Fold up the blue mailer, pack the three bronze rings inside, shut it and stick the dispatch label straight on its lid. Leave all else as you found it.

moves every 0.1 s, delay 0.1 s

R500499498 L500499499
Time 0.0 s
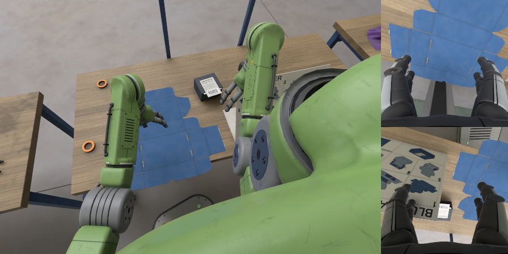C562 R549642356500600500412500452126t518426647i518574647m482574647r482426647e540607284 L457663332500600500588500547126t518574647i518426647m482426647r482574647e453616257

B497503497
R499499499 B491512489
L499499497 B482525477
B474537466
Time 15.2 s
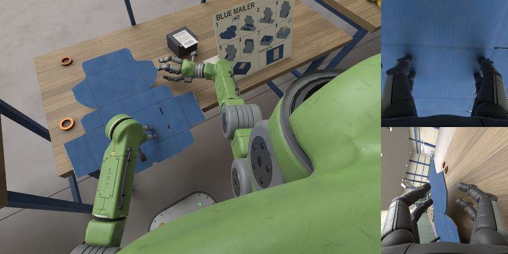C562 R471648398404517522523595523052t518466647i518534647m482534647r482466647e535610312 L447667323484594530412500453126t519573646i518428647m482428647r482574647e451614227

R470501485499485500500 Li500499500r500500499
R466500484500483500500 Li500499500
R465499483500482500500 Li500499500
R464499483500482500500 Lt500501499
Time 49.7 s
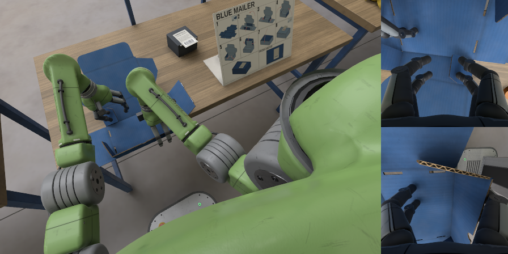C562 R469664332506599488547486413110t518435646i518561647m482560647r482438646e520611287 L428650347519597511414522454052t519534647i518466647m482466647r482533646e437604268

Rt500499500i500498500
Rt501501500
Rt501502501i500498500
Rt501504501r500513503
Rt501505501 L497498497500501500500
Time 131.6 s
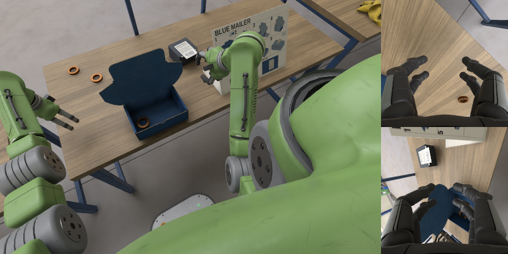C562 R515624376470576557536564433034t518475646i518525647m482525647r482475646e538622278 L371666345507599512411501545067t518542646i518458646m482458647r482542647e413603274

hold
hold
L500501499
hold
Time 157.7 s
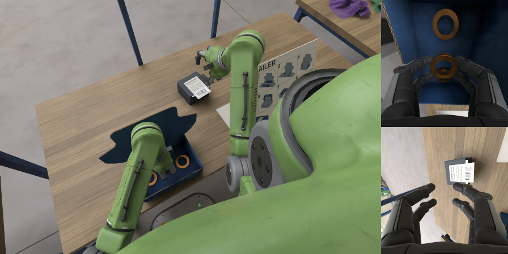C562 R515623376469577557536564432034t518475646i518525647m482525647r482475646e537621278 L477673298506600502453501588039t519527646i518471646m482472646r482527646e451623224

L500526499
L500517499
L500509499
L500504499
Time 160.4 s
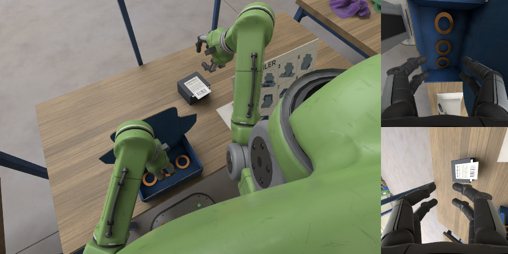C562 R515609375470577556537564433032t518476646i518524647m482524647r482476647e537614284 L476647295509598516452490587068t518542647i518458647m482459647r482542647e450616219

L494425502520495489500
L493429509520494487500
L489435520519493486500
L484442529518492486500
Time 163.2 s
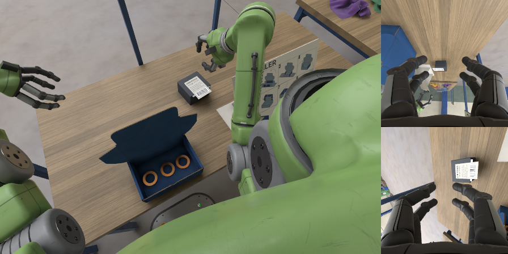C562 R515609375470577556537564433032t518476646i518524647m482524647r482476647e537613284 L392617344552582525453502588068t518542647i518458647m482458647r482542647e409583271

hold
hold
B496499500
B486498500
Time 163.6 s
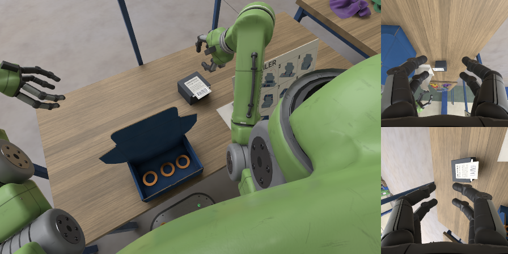C562 R515609375470577556537564433032t518476646i518524647m482524647r482476647e537613284 L392617344552582525453502588068t518542647i518458647m482458647r482542647e409583270

B472496500
B458494500
R505496493501500501500 B448492500
B440491501
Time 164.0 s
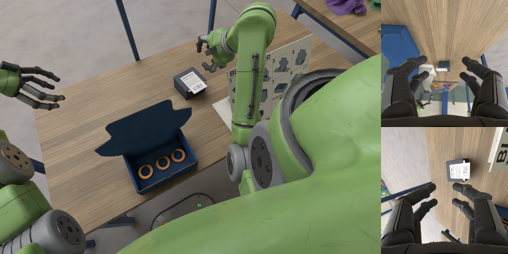C563 R516608374470577556537564433032t518476646i518524647m482524647r482476647e539613281 L393617343552582525453502588068t518542647i518458647m482458647r482542647e410583268

B436490501
B434490500
B437490500
B441491500
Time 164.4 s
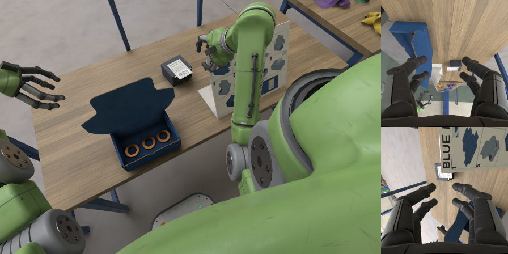C562 R515608375469577557537564433032t518476646i518524647m482524647r482476647e535613287 L392616344552582526453502588068t518542647i518458647m482458647r482542647e406583274

B449492501
R500500500 B459494500
L499500500 B471496500
B485498500
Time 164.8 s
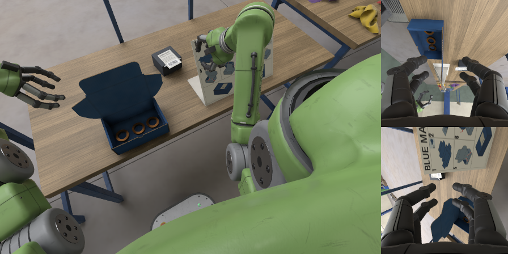C562 R514608376469576557537565433032t518476646i518524647m482524647r482476647e536613286 L391616345552582526453502588068t518542647i518458647m482458647r482542647e407583273

hold
hold
hold
hold
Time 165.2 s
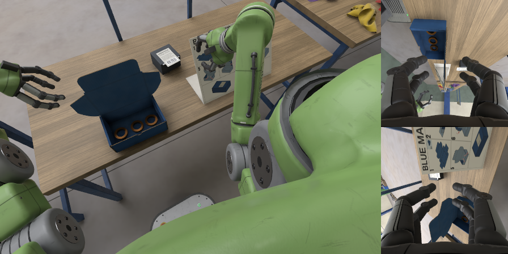C563 R515609375470577556537564432032t518476646i518524647m482524647r482476647e538613283 L392617344552582525453503588068t518542647i518458647m482458647r482542647e409583270

hold
hold
hold
hold
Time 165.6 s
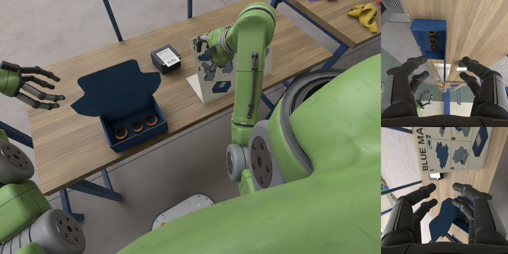C562 R515608375469576557537564433032t518476646i518524647m482524647r482476647e537613284 L392616344552582526453502588068t518542647i518458647m482458647r482542647e408583271

hold
hold
R486508521496511507500 L500521500t500497500i500503500m500503500r500497500
R473515540492523514500 L500540500501501501500t500491500i500509500m500509500r500491500
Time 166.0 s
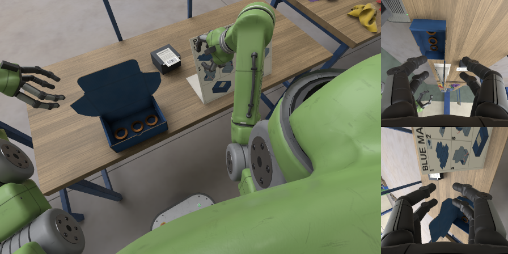C562 R514609376470577557535564432032t518476646i518524647m482524647r482476647e537613284 L392617344552582526453502588068t518542647i518458647m482458647r482542647e409583270

R466519540488530519500 L500535500t500488500i500512500m500512500r500488500
R468519526485532522500 L499513501t500488500i500512500m500512500r500488500
R471519511482534524500 Lt500493500
R473518502479534525500 Lt500495499i500507499m500507499r500493499
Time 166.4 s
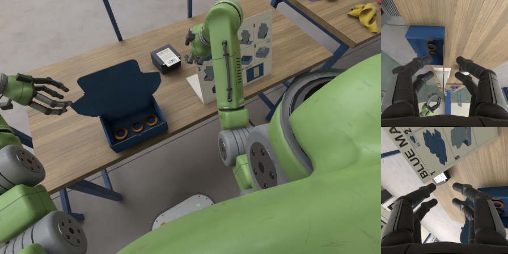C563 R501617390471580553487552416032t518476646i518524647m482524647r482476647e533611293 L392628344552582525454502589043t518529647i518470647m482470647r482530647e409591270

R475515498477532524500 Lt500498500i500502500m500503500r500498500
R477512498476530522500 Lt500498500i500502500m500503500r500498500
R478509498472530520500 Lt500493499i500509498m500509498r500491498
R477506497469530519500e492481524 Lt500498500i500502500m500501500r500498500
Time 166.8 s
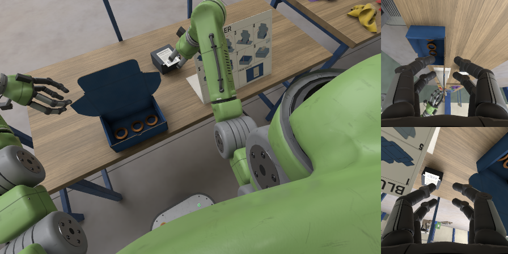C562 R489624390465586537433505426032t518476646i518524647m482524647r482476647e529604300 L391628344551582526454501589033t518524646i518475646m482477646r482524646e409591271

R478501496468530518500 Lt500496499i500505499m500506499r500495499
R481498495467529516500 Lt500502501i500498501m500497501r500503501
R484494493466527514500 Lr500502501
R486493492467525512500
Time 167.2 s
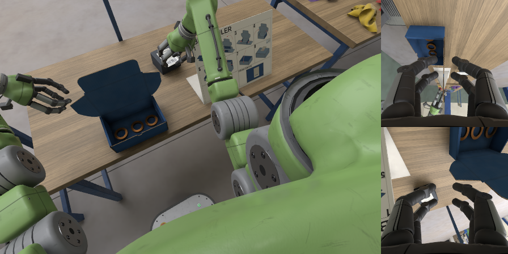C562 R481624387455589512414461467032t518476646i518524647m482524647r482476647e528594309 L392628344551582526454501589030t518523647i518477646m482478646r482523646e409591270

R486493491465526512500e498481524 Lt500501500
R485493490462526512500e499486523 Le499501502
R486494491462524511500e500494524
R487495491462522510500e501499521
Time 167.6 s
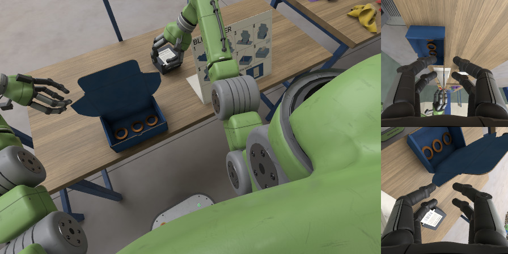C562 R475622384443581489418444516032t518476646i518524647m482524647r482476647e527589315 L392629344551582526454501589031t518524647i518477646m482477647r482524647e409592270

R487496492461521509500e502503521
R487494493460519509500
R487494495459517509500
R487494498457515509500
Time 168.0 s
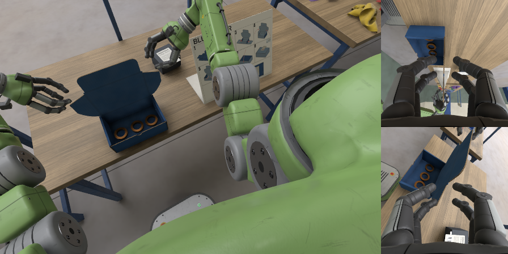C562 R469619380427560468437459566032t518476646i518524647m482524647r482476647e528587323 L392628344551582526454501589031t518524647i518477646m482476647r482524647e409591270

R486495502456513508500
R487495504458511507500
R492496503473507504500
hold
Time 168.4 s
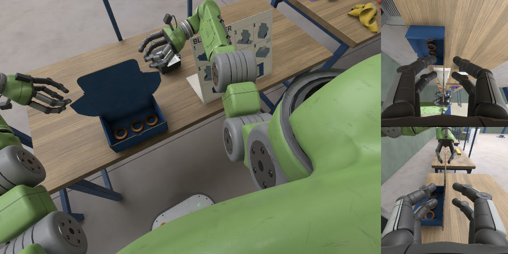C562 R463616381415528455453501588032t518476646i518524647m482524647r482476647e528585333 L392628344551582526454501589031t518524647i518477646m482476647r482524647e409591270

R500498497499500500500
L501499497
hold
hold
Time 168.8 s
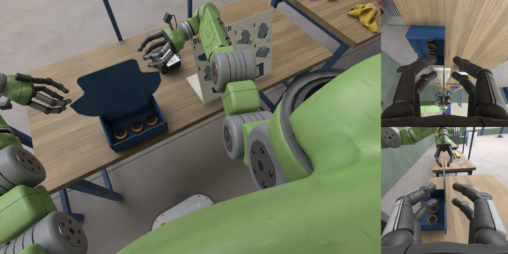C562 R462615381415526454453503588032t518476646i518524647m482524647r482476647e528586335 L392628344551582526454501589031t518524647i518477646m482476647r482524647e409591270

hold
R501500499
hold
hold
hold
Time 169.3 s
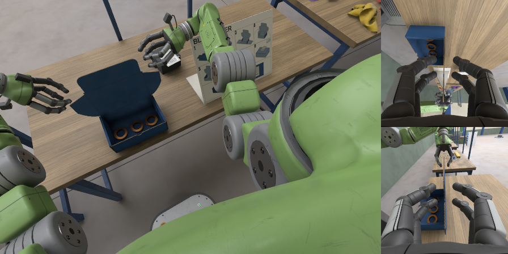C562 R462616381415526454453503588032t518476646i518524647m482524647r482476647e528586334 L392628344551582526454501589031t518524647i518477646m482476647r482524647e409591270

R491502493t500504500i500494500m500495500r500505500e496513496 L507509502t500495500i500505500m500505500r500495500e499499502
R482505488 L513518506
R477507485t500504500i500494500m500495500r500505500 L516522507499500500500t500495500i500505500m500505500r500495500
R478505487t500504500i500494500m500495500r500506500 L514519505t500495500i500505500m500505500r500495500
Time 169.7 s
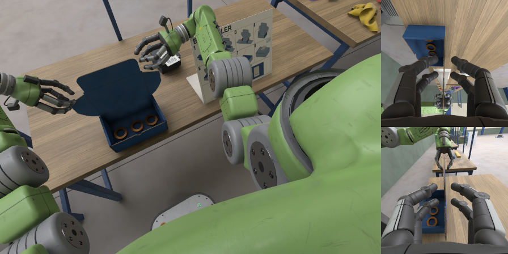C562 R456617378415526454453503588023t518480646i518519647m482520647r482481647e525591331 L396633346552582525454502589022t518519647i518481646m482481647r482519647e411593271

R483505489t500504500i500494500m500495500r500505500 L510513503t500495500i500505500m500505500r500495500
R490503492t500504500i500494500m500495500r500506500 L506508501t500495500i500505500m500505500r500495500
R496500495t500504500i500494500m500495500r500506500 Lt500495500i500505500m500506500r500495500
R499499498t500504501i500494500m500495500r500506500 Lt500495500i500505500m500505500r500495500
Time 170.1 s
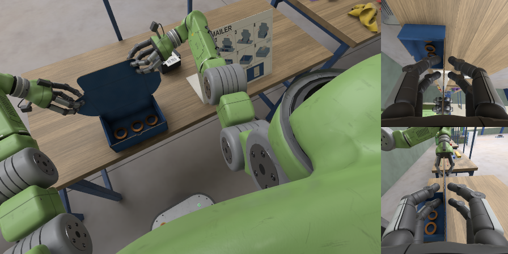C562 R451619375415526454453503588011t518485646i518512647m482514647r482487647e523593329 L398638347552582525454502589010t518513647i518487647m482486647r482514647e413596271

Rt500504501i500494500m500495500r500506500 L501499499t500495500i500505500m500506500r500495500
Rt500505500i500494500m500495500r500506500e500513499 Lt500495500i500505500m500506500r500495500e498508502
R501499498503501502500t500506500m500495500r500506500 Lt500495500i500505500m500506500r500495500
R501499497507501504500t500506499i500499499m500494499r500501499 Lt500499500i500505500m500501500r500495500
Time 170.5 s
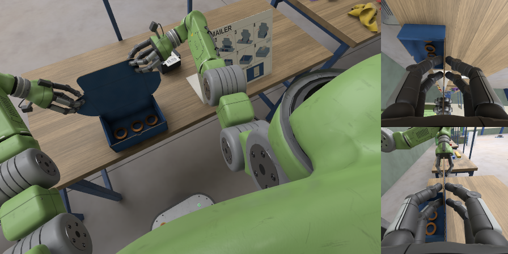C562 R451619375415526454454503589002t518490647i518507648m482509647r482492648e523594329 L398638348552582525454502589001t518508647i518491647m482491647r482509647e413597271

R501499497513500507500t500502499i500495498m500498499r500504498 Lt500497498i500505498m500506497r500496498
R501500496518499510500t500503498i500489495m500493497r500510496 Lt500493496i500510495m500511494r500491495
R503500494521500511500t500506497i500483493m500490495r500517493 Lt500490495i500513493m500515492r500488493
R504500492523500512500t500508496i500481491m500489494r500520491 Lm500514494
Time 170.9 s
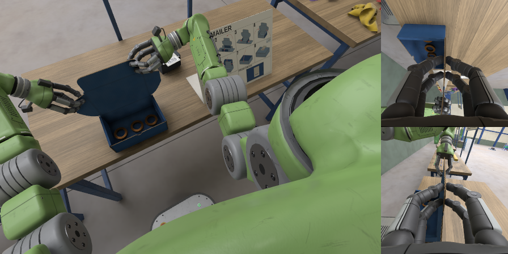C562 R451619375412525460455480587000t518493646i518508648m482506646r482490648e524599325 L398638347552582525454502589000t518507647i518493647m482493647r482507646e413598271

R505502489526500514500m500491496r500518492 Lm500513494
R506503488530500517500t500506497i500482492
R507505488533500518500
R507507488535499519500r500519491
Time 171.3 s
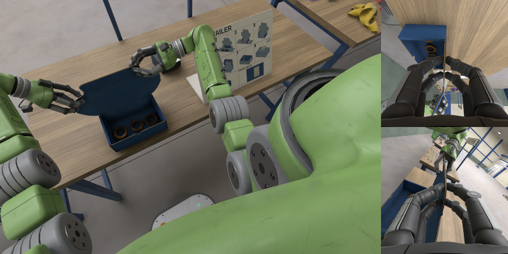C562 R453620371407521470463441572000t518494646i518509648m482504646r482490648e528609316 L398638348552582525454502589000t518507646i518493646m482493647r482507646e413598271

R506509489536499519500
R505511490536499519500t500505498
R504512491536500519500i500481491
R504513493536500519500
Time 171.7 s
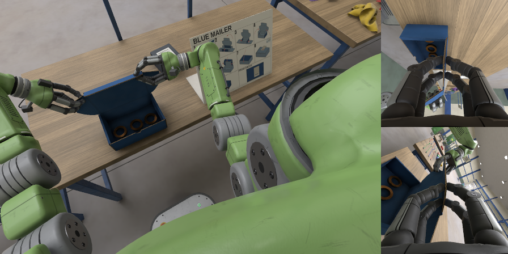C562 R455624367403508477486405528000t518494646i518509648m482504646r482490648e531621305 L398638348551582525454502589000t518507646i518493646m482493647r482507646e413598271

R503514495536500519500m500493496
R502514496536500519500
R501514498535500518500
R500512500533500517500
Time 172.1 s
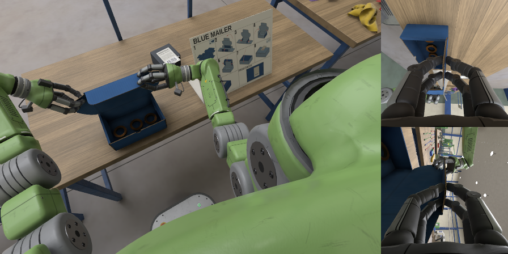C562 R456630366403493478511403479000t518494646i518508648m482505646r482490648e531626304 L398638348551582525454502589000t518507646i518493646m482493647r482507646e413598271

R500507500522500511500
R500502499
hold
Lr500490496
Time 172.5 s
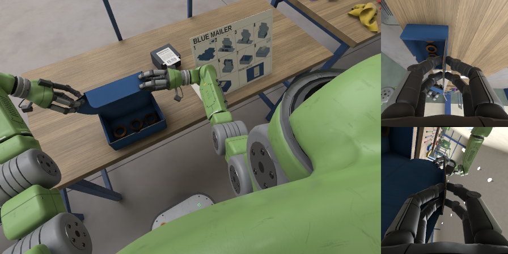C562 R456632366404488476520410462000t518494646i518508648m482505645r482490648e531626305 L398638347551582525454502589000t518507646i518493646m482493647r482507646e413598271

hold
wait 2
R500498499
hold
Rt500505498m500494498r500520491
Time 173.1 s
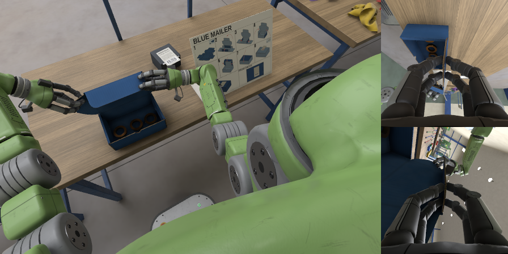C562 R456632366404489476520410462000t518494646i518508648m482505645r482490648e531626306 L398638348552582525454502589000t518507646i518493646m482493647r482507646e413598271

hold
hold
R501492498483500491500t500502499i500490496m500497499r500510496
R501486498465500481500t500500499i500499500m500500499r500501500
R501482498457500477500t500499500i500501500m500501500r500499500
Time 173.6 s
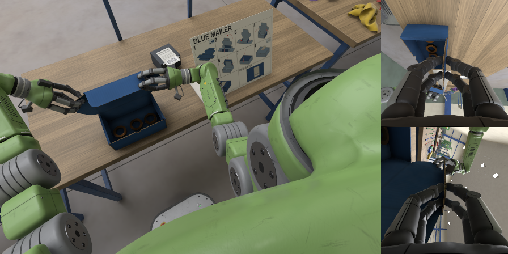C563 R456630366403495478508401485000t518493646i518509648m482505646r482490648e531626303 L398638347552582525454502589000t518507646i518493646m482493647r482507646e413598271

R500483499459500478500t500499500i500502500m500502500r500499500
R502486502464500481500t500498500i500502499m500502499r500498499
R507489505471500485500t500497500i500502500m500503500r500497500
R515491507478500489500t500491500i500508499m500509500r500493499
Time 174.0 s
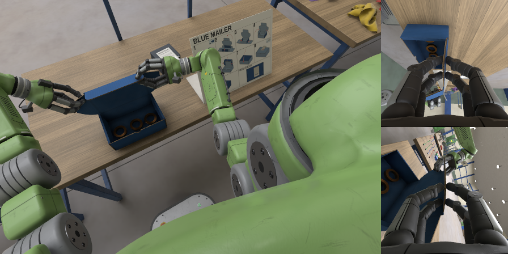C562 R457624367403510477482408535005t518491646i518511648m482508646r482488648e532620306 L398638348552582525454502589000t518507646i518493646m482493647r482507646e413598271

R522492507484500492500t500486500i500512499m500514500r500489499
R526492508490500495500t500488500i500512499m500514500r500490499
R526493508498499497500
R517497511516497498500i500503500
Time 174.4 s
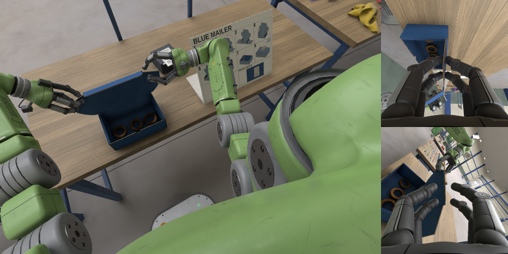C562 R467622370404515475474417549030t518477646i518523647m482522646r482477647e534617309 L398638348552582525454502589000t518507646i518493646m482493647r482507646e413598271

R507501515535495499500
R500504517546492499500
R500506516548489499500
R501505515548486498500
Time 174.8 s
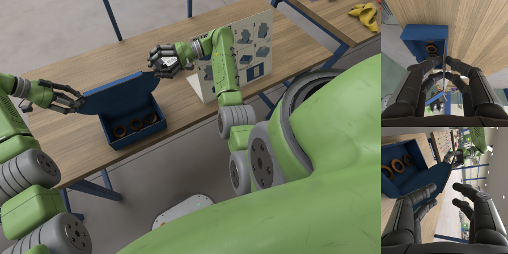C562 R468624377407530477470405494031t518477646i518524647m482524646r482476647e534615315 L398638348552582525454502589000t518507646i518493646m482493647r482507646e413598271

R503503514547482498500
R503500511545478497500
R503498509542475496500
R502497506539472495500
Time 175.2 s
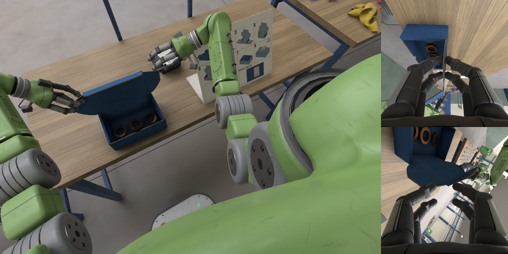C562 R469625382414546476477426437031t518477646i518524647m482524646r482476647e532613321 L398638348551582525454502589000t518507646i518493646m482493647r482507646e413598271

R501499503537468494500
R500501499534465493500
R499501498532463493500
R498502499532464493500e481476509 Le499500502
